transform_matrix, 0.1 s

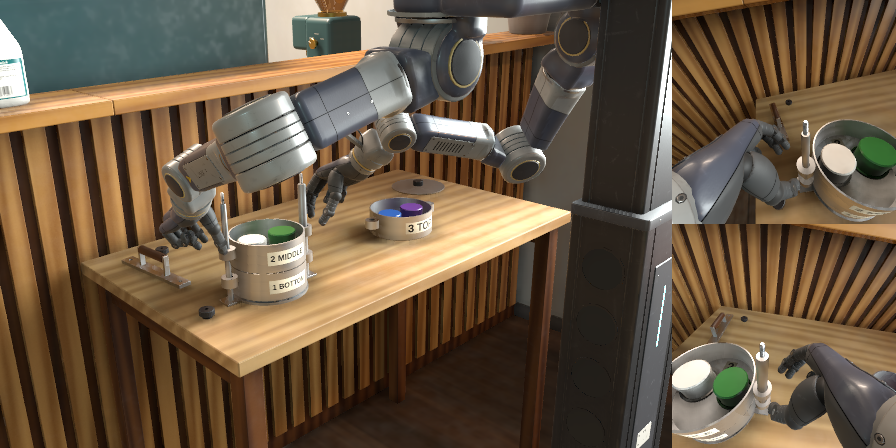R 463 106 123, 10 46 -88, 98 -22 0, 44, tips 15 17 124, 24 77 126, 6 76 125, -10 40 66, -22 39 59. L 476 343 124, 6 -47 -88, -99 -12 0, 44, tips 15 -17 124, 24 -76 125, 6 -77 125, -10 -40 66, -22 -39 59. Base. Camera -538 959 579, 70 -63 -34, -68 -74 -2
right matrix: 0.196 0.975 0.101 0.463 0.863 -0.220 0.455 0.106 0.466 -0.002 -0.885 0.123; gripper: 0.044; thumb: 0.015 0.017 0.124; index: 0.024 0.077 0.126; middle: 0.006 0.076 0.125; ring: -0.010 0.040 0.066; little: -0.022 0.039 0.059
left matrix: 0.101 -0.993 0.058 0.476 -0.877 -0.117 -0.466 0.343 0.469 -0.003 -0.883 0.124; gripper: 0.044; thumb: 0.015 -0.017 0.124; index: 0.024 -0.076 0.125; middle: 0.006 -0.077 0.125; ring: -0.010 -0.040 0.066; little: -0.022 -0.039 0.059
base: 0.000 0.000 0.000

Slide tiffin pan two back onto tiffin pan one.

right matrix: 0.196 0.975 0.103 0.464 0.862 -0.221 0.457 0.121 0.468 -0.001 -0.884 0.111; thumb: 0.015 0.018 0.124; little: -0.021 0.039 0.059
left matrix: 0.101 -0.993 0.059 0.475 -0.878 -0.117 -0.465 0.327 0.469 -0.005 -0.883 0.112; gripper: 0.045; index: 0.023 -0.076 0.125; little: -0.021 -0.039 0.059
